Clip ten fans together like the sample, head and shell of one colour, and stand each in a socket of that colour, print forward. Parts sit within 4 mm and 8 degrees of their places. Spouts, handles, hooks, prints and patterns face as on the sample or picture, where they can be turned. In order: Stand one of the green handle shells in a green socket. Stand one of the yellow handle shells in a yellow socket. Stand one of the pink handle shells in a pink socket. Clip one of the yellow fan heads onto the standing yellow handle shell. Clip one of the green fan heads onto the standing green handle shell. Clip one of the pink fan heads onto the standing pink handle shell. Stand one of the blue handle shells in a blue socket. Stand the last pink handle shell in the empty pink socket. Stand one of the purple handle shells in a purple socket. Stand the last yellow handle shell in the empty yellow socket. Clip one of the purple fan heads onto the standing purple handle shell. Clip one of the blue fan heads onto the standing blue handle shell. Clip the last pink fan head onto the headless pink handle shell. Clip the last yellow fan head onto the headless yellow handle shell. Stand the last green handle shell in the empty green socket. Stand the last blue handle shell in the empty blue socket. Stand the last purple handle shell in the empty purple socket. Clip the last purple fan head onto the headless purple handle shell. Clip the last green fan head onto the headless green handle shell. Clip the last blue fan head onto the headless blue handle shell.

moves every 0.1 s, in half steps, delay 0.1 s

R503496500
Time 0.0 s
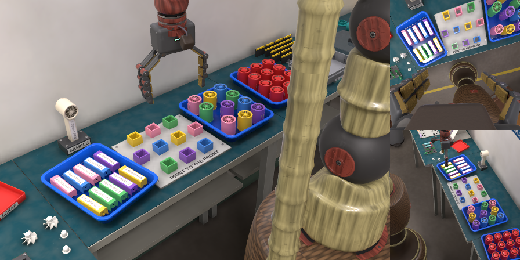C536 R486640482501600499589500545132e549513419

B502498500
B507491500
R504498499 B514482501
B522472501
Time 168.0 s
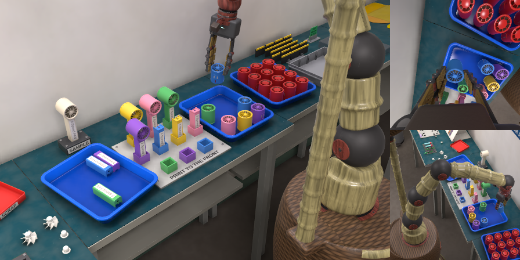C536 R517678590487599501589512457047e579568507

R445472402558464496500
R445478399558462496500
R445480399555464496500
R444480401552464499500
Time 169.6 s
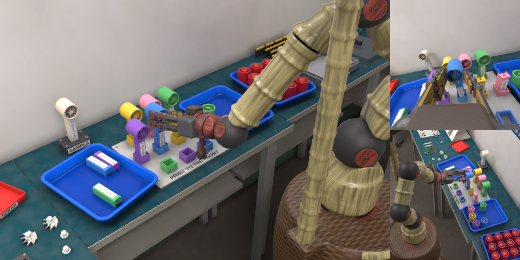C536 R475681517434529570575517564047e586579470

R503500503500500500500
hold
hold
hold
hold
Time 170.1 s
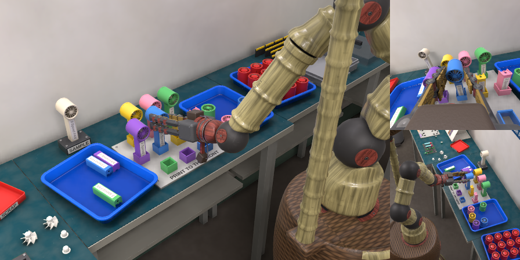C536 R475683517434528569575517565047e585580470

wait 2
R504500499
R506504497501498499500
R504508499
R504510499
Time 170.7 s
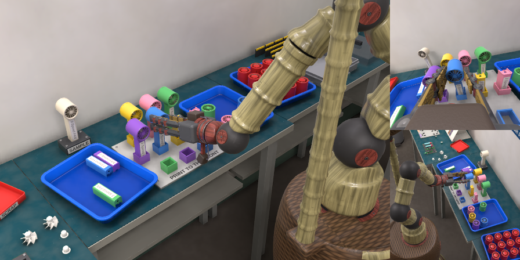C536 R475685517433528569574516565047e584581470

R503512500
R503510500
R503510500499500499500
R504514499
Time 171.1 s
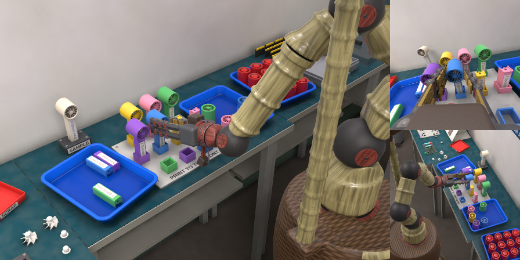C536 R475687517433528569574516565047e583582470

R504516499497500497500
hold
R503506500497500497500
R503496500499500499500
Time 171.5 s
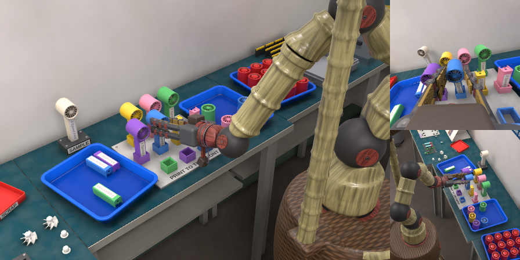C536 R475687517433527569574516565047e582582470

R503490500
R504484499500500500500
R506482500
hold
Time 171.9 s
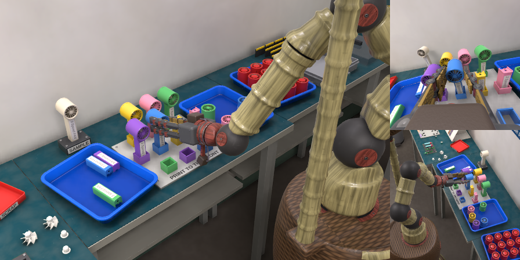C536 R475685517433528569574516565047e584581470

hold
hold
hold
R501504499
R501510499501500501510
